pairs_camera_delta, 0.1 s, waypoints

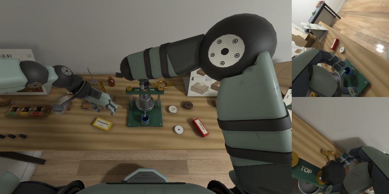R -5 -66 602, 0 58 81, 32 -77 55, 49, tips 11 7 104, 20 69 105, 5 69 105, -8 35 48. L -168 58 507, 0 59 81, -100 -8 6, 46, tips 12 -10 104, 20 -68 105, 5 -69 105, -8 -34 55. Base. Head 0 54. Camera 696, 0 -59 -81

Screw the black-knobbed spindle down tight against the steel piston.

R: position x=+0 y=+0 z=-1 rotation rx=-0.1 ry=-0.8 rz=-1.2 grip=+1 thumb thumb_x=+2 thumb_y=+1 thumb_z=+0 index index_x=+0 index_y=+2 index_z=+0 middle middle_x=+0 middle_y=+0 middle_z=+0 ring ring_x=+0 ring_y=+0 ring_z=-1 | L: position x=+1 y=+0 z=+0 rotation rx=+0.6 ry=+0.2 rz=+0.4 grip=-1 thumb thumb_x=+0 thumb_y=+0 thumb_z=+0 index index_x=+0 index_y=+0 index_z=+0 middle middle_x=+0 middle_y=+1 middle_z=+0 ring ring_x=+0 ring_y=+0 ring_z=+0 | base forward=+0 left=+0 turn_left=+0.1 | head pan=+0.1 tilt=-0.2
